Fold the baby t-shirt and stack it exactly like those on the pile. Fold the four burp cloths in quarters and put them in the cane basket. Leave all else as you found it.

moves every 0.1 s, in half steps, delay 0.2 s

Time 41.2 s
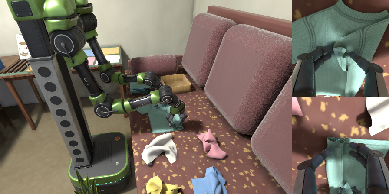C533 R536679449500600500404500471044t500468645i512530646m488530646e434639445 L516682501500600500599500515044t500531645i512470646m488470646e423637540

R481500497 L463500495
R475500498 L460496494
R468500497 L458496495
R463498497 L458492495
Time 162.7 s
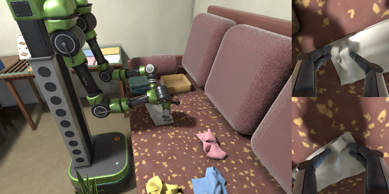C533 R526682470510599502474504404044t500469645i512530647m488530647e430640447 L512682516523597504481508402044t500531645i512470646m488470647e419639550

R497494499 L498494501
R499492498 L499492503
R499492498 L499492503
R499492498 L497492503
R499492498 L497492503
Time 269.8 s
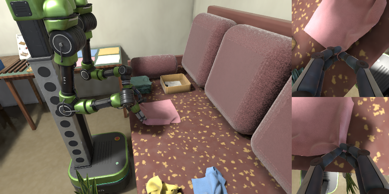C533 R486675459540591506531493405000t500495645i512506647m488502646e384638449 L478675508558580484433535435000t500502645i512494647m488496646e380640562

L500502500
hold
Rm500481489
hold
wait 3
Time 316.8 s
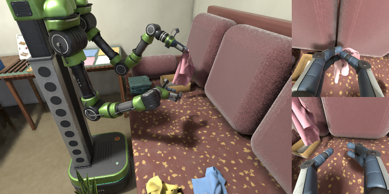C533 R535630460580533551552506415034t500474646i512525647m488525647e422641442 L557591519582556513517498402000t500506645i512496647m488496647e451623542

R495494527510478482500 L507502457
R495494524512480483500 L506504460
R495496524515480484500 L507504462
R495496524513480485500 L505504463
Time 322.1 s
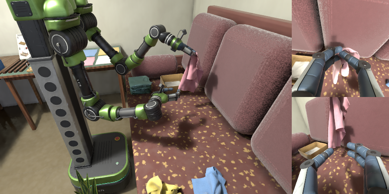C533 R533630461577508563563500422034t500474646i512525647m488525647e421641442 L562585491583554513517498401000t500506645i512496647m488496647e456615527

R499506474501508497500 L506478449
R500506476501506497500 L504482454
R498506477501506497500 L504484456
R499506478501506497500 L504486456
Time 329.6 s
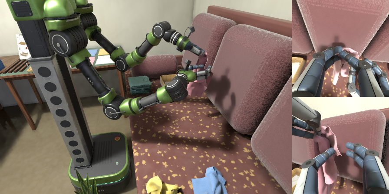C533 R569591450587493548549500413028t500477645i512522647m488522647e454630432 L566578467584553513517497401000t500506645i512496647m488496647e460603513

hold
hold
hold
hold
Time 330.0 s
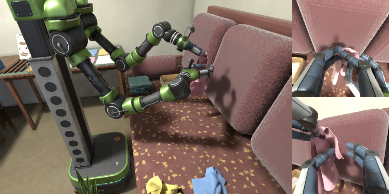C533 R571590452587493548548500413028t500477645i512522647m488522647e455630432 L566578467584553513517497401000t500506645i512496647m488496647e460603513

Rt500501500i500499500m500498500
Rt500505500i500494500m500494500
R497498503
R495498504t500505500i500494500m500494500
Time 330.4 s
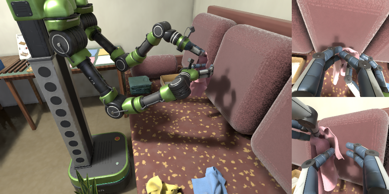C533 R571590452587493548548500412027t500478645i512521647m488521647e455630432 L566578467584553513517497401000t500506645i512496647m488496647e460603513

Rt500505500i500494500m500494500
R494498507t500505500i500494500m500494500
Rt500505500i500494500m500494500
Rt500505500i500494500m500494500
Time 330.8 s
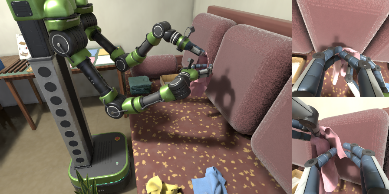C533 R571590452587493548548500412011t500485645i512513647m488513647e455630432 L566578467584553513517497401000t500506645i512496647m488496647e460603513

Rt500505500i500494500m500494500
Rt500505500i500494499m500493499
Rt500505500i500494499m500493499
Rt500505500i500494500m500494500
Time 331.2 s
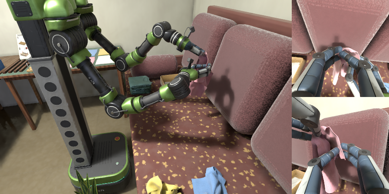C533 R571590453587493548548500412000t500491646i512506647m488506647e455630433 L566578467584553513517497401000t500506645i512496647m488496647e460603513

Rt500506500
Rt500508496i500494497m500494497
Rt500519490i500485492m500485492
Rt500528483i500477487m500478487
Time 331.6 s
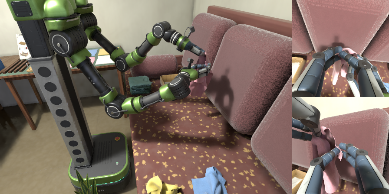C533 R571590453587493548548500412000t500491647i512505649m488504648e455630433 L566578467584553513517497401000t500506645i512496647m488496647e460603513

Rt500529482i500476487m500477487
hold
Rt500528483
hold
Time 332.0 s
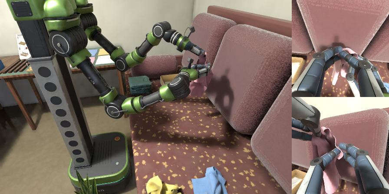C533 R571590453587493548548500412000t500494646i512505648m488502647e455630433 L566578467584553513517497401000t500506645i512496647m488496647e460603513

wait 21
L494496507m500520489
L492496512t500484490i500513492m500512493
L491494515t500503498i500495498m500495498
R496498502498502501500 L489494520t500518500i500487499m500487499
R495496504491510500500 L482498539499502498500t500521502i500479501m500480501
R493492508484520498500 L474506560497504497500t500518501i500480501m500481501
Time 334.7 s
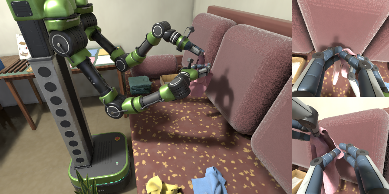C533 R571590453587493548548500413000t500494646i512505648m488502647e455630433 L566578468584553513517497401000t500508644i512495645m488494645e460604514

R492486510477526497500 L469510578496506495500t500507501i500489501m500489501
R490484511474530496500 L466510586496506495500m500496500
R490484511472532495500 L467510587496506495500
R489486509472532497500 L465514584496508495500t500499500
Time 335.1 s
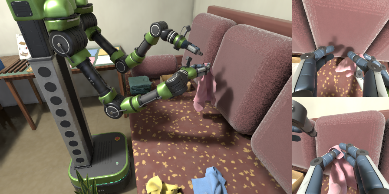C533 R570590453592497540539492408000t500494646i512505648m488502647e452632435 L562578477585552510514495401035t500527645i512475647m488475646e457611521

R488486512469522499500 L467526572498518495500
R487484515468514501500 L468542561500526491500
R486484517466506502500 L468554552502534490500
R485484520465502505500 L469560547504538489500
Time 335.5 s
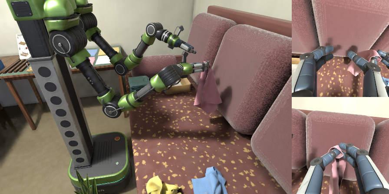C533 R569588455597501525525476406000t500494646i512505648m488502647e450633438 L557581490587549503508493401034t500526646i512475647m488475646e452619531

R485486520465500505500 L470560544504540489500
R483484521465500505500 L470560544504540489500
R485484520465502505500 L470560544502540490500
R485484520465502505500 L470560544502540490500
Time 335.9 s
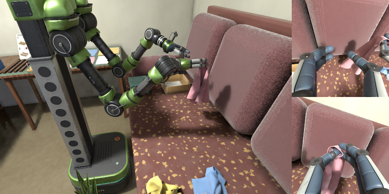C533 R567586457597506523524461411000t500494646i512505648m488502647e453632439 L553590496589545488489495401034t500526646i512475647m488475646e446626539

R485486520465502505500 L470560544502540490500
R485486520465500505500 L471562542501540488500
R485488520465500505500 L475570533496540486500
R486492517469498503500 L480580520491540484500
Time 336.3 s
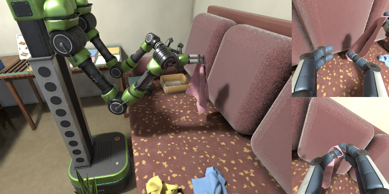C533 R565584460597513520524445420000t500494646i512505648m488502647e457630441 L549600503586540469467498406034t500526646i512475647m488475646e439631548

R488494517471498504500 L485586511487538482500
R487496515471498504500 L488588508485538481500
R487496515471498504500 L488590508485538481500
R487496515470498502500 L488590508484538479500
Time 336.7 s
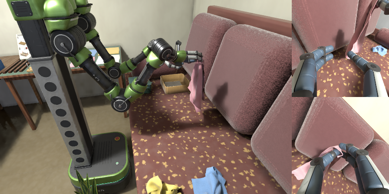C533 R563583463596520518527431433000t500494646i512505648m488502647e461628444 L545614506579531447445499417034t500526646i512475647m488475646e432634554

R488496517470496502500 L487590506484538479500
R489496514473496503500 L488584508485536481500
R492496510481498502500 L491558504490526487500
hold
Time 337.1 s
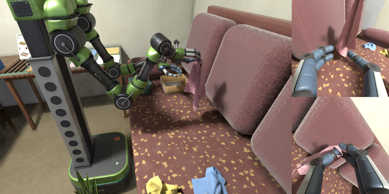C533 R561583466596524516529421446000t500494646i512505648m488502647e464626447 L543628507568517429428499431034t500526646i512475647m488475646e433634556

L496510500498506496500
R496498500498500501500
hold
R498498501
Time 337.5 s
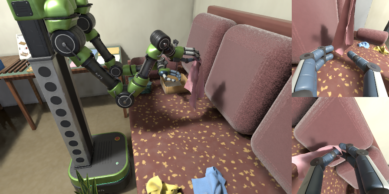C533 R561583466595526515530418451000t500494646i512505648m488502647e465625448 L543634507562511423422500437034t500526646i512475647m488475646e435633557

hold
hold
hold
L499498498
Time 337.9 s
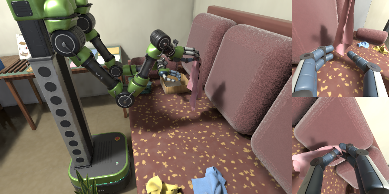C533 R561583466595526515530418451000t500494646i512505648m488502647e465625448 L542634507562511423422501437034t500526646i512475647m488475646e435633557

hold
hold
hold
hold
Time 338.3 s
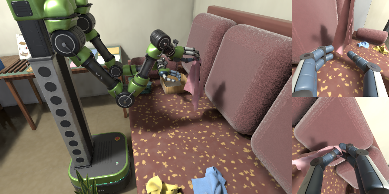C533 R561583467595526515530418451000t500494646i512505648m488502647e465625448 L543634507562511423422501437034t500526646i512475647m488475646e435633557

hold
hold
hold
hold
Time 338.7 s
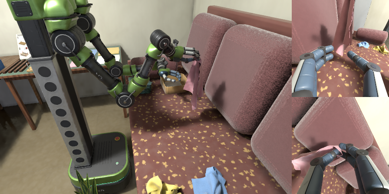C533 R561583467595526515530418451000t500494646i512505648m488502647e465625448 L543634507562511423422501437034t500526646i512475647m488475646e435633557

hold
hold
hold
hold
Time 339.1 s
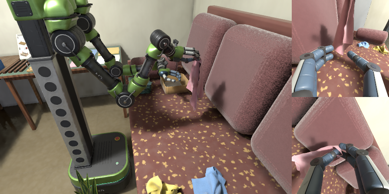C533 R561583466595526515530418451000t500494646i512505648m488502647e465625448 L543634507562511423422501437034t500526646i512475647m488475646e435633557

hold
hold
hold
hold
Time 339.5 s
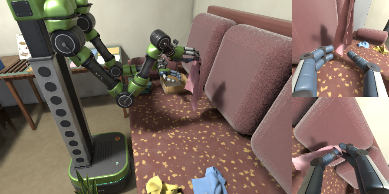C533 R561583466595526515530418451000t500494646i512505648m488502647e465625448 L543634507562511423422501437034t500526646i512475647m488475646e435633557

hold
hold
hold
hold
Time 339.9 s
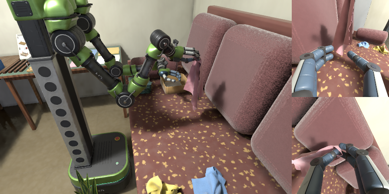C533 R561583466595526515530418451000t500494646i512505648m488502647e465625448 L543634507562511423422501437034t500526646i512475647m488475646e435633557

hold
hold
hold
hold
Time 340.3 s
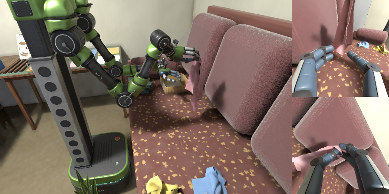C533 R561583466595526515530418451000t500494646i512505648m488502647e465625448 L543634507562511423422501437034t500526646i512475647m488475646e435633557

hold
hold
hold
hold
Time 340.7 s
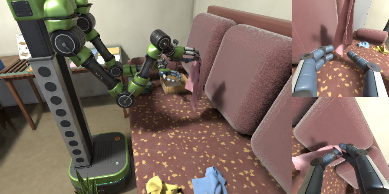C533 R561583466595526515530418451000t500494646i512505648m488502647e465625448 L543634507562511423422501437034t500526646i512475647m488475646e435633557

hold
hold
hold
hold
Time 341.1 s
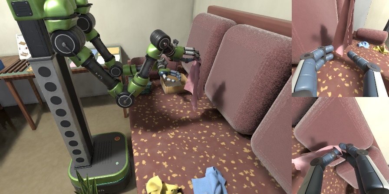C533 R561583466595526515530418451000t500494646i512505648m488502647e465625448 L543634507562511423422501437034t500526646i512475647m488475646e435633557

hold
hold
hold
hold
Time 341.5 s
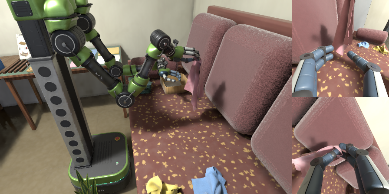C533 R561583466595526515530418451000t500494646i512505648m488502647e465625448 L543634507562511423422501437034t500526646i512475647m488475646e435633557

hold
hold
hold
hold
hold
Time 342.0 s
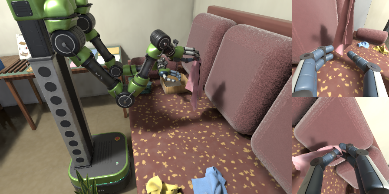C533 R561583466595526515530418451000t500494646i512505648m488502647e465625448 L543634507562511423422501437034t500526646i512475647m488475646e435633557

hold
hold
hold
hold
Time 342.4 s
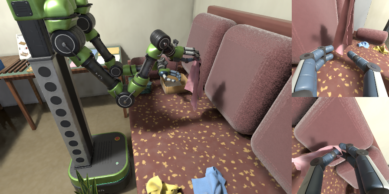C533 R561583466595526515530418451000t500494646i512505648m488502647e465625448 L543634507562511423422501437034t500526646i512475647m488475646e435633557

hold
hold
hold
hold
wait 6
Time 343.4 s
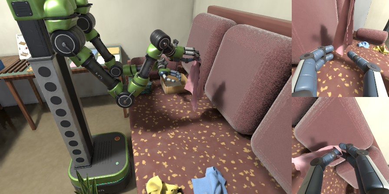C533 R561583466595526515530418451000t500494646i512505648m488502647e465625448 L543634507562511423422501437034t500526646i512475647m488475646e435633557

hold
hold
hold
hold
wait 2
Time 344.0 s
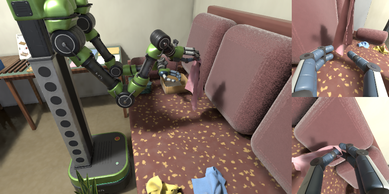C533 R561583467595526515530418451000t500494646i512505648m488502647e465625448 L543634507562511423422501437034t500526646i512475647m488475646e435633557

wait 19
L500500476500488500500t500497500i500503500m500503500
L505500452500476500500t500495498i500504499m500503499
L506502431500468500500t500498500i500503500m500503500
L506502425500464500500t500495499i500504499m500504499
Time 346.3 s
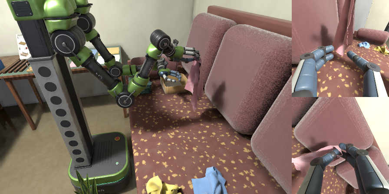C533 R561583467595526515530418451000t500494646i512505648m488502647e465625448 L543634505565511424424501435032t500525646i512476647m488476646e435633556

L507502424500464500500t500500501i500500501m500501501
L509502428498464501500
L517502442499474498500
L526504455t500501500
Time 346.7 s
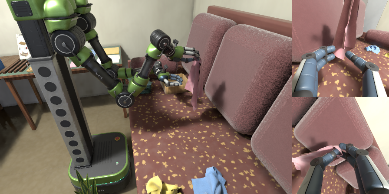C533 R561583466595526515530418451000t500494646i512505648m488502647e465625448 L545635492579511440440500420026t500522645i512478647m488478647e426637551

L533504467500494500500
L538504472
L539502474i500500499
L535504475
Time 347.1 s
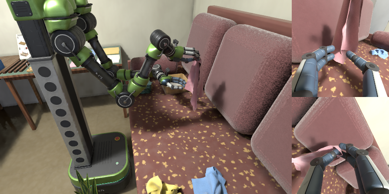C533 R561583466595526515530418451000t500494646i512505648m488502647e465625448 L551636486583511446445500416028t500523645i512478647m488478647e429635548

L525500482
hold
hold
hold
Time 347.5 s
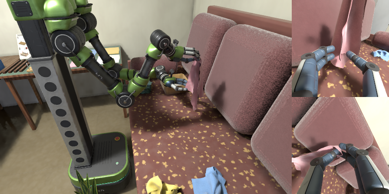C533 R561583466595526515530418451000t500494646i512505648m488502647e465625448 L555636482583511446445500416028t500523645i512478646m488478647e434634546

L498498501
hold
Lt500495500i500504500m500506499
hold
Lt500495500i500504500m500506500
Lt500495500i500504500m500505500
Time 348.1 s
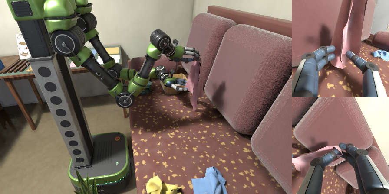C533 R561583466595526515530418451000t500494646i512505648m488502647e465625448 L556636482583511446445500416021t500519645i512480646m488482646e434633546

Lt500495500i500504500m500504500
Lt500495500i500504500m500505500
Lt500495500i500504500m500505500
Lt500495500i500504500m500505500
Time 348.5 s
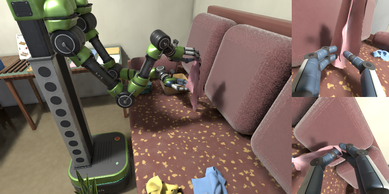C533 R561583466595526515530418451000t500494646i512505648m488502647e465625448 L556636482583511446445500416012t500514645i512484646m488487646e434633546

Lt500495500i500504500m500505500
Lt500495500i500504500m500505500
Lt500495500i500504500m500505500
Lt500495500i500504500m500505500
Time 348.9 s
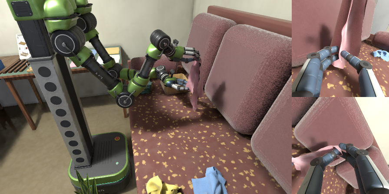C533 R561583466595526515530418451000t500494646i512505648m488502647e465625448 L556636482583511446445500416000t500508645i512489646m488493647e434633546

Lt500494499i500505500m500506499
Lt500495499i500505500
Lt500498499i500506500m500504499
Li500507499
Lt500496498i500505498m500504498
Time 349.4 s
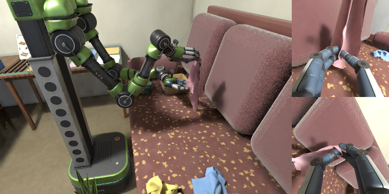C533 R561583466595526515530418451000t500494646i512505648m488502647e465625448 L556636482583511446445500416000t500506647i512492648m488494648e434633546

Lt500486493i500509495m500511495
Lt500477487i500516491m500518490
Lt500471482i500522488m500523487
hold
Li500521489
hold
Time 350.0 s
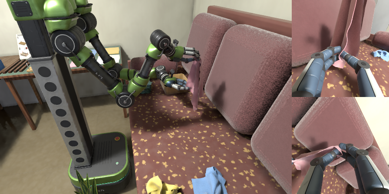C533 R561583466595526515530418451000t500494646i512505648m488502647e465625448 L556636482583511446445500416000t500505646i512495647m488496647e434633546

hold
hold
hold
hold
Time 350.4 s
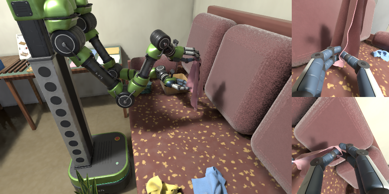C533 R561583466595526515530418451000t500494646i512505648m488502647e465625448 L556636482583511446445500416000t500504645i512495647m488496647e434633546

hold
hold
hold
hold
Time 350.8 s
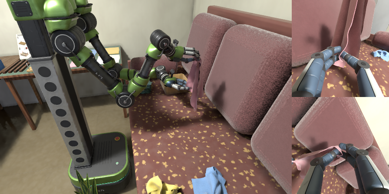C533 R561583466595526515530418451000t500494646i512505648m488502647e465625448 L556636482583511446445500416000t500504645i512495647m488496647e434633546

hold
R498502501 L499496512
R498508501503500501500 L497488528501500502500
R501514502505498502500 L496482544502500505500
R501516502507498501500 L496480554505500506500
R501518502507498501500 L495478557505500506500
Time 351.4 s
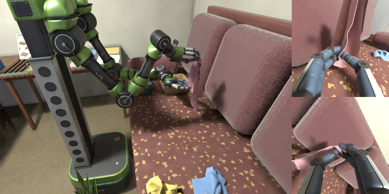C533 R561583466595526515530419450000t500494646i512505648m488502647e464626447 L556635484583512446445500416000t500504645i512495647m488496647e434633547

R503518501506500504500 L496480559505500506500
R503520501507500506500 L495476557503498507500
R503524501508500507500 L497472556505494511500
R503526503509500509500 L499468555508490512500
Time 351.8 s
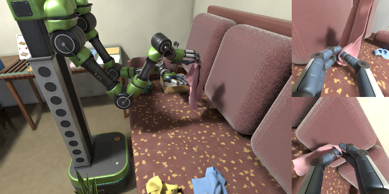C533 R562587467595527517532421448000t500494646i512505648m488502647e463627447 L555632493582517446445500416000t500504645i512495647m488497647e433634550

R503528503509500509500 L501466555508488512500
R506528504509500511500 L500466553508488512500
R505528502509502511500 L501466555506488513500
R505526502509502511500 L501464555508486514500
